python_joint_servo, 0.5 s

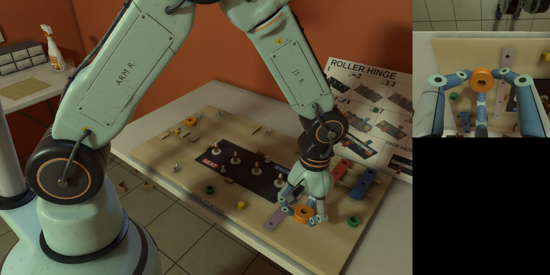R joints 41 29 113 9 32 -107, 322 -304 88, 0 -1 -100, 53 85 -1, 42, tips 0 -28 146, 25 14 146, -25 15 146. Torso joints 279. Base. Camera -188 -453 650, 62 54 -57, 64 -77 -4
arm.servo_j([0.722, 0.502, 1.978, 0.156, 0.559, -1.865])
arm.gripper.move(0.042)
arm.move_thumb(0.000, -0.028, 0.146)
arm.move_index(0.025, 0.014, 0.146)
arm.move_middle(-0.025, 0.015, 0.146)
torso.move(0.279)
base.move(0.000, 0.000, 0.000)

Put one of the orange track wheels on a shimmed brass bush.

arm.servo_j([0.470, 0.500, 1.898, 0.093, 0.623, -1.558])
arm.gripper.move(0.027)
arm.move_thumb(0.000, -0.016, 0.142)
arm.move_index(0.009, 0.005, 0.140)
arm.move_middle(-0.009, 0.005, 0.140)
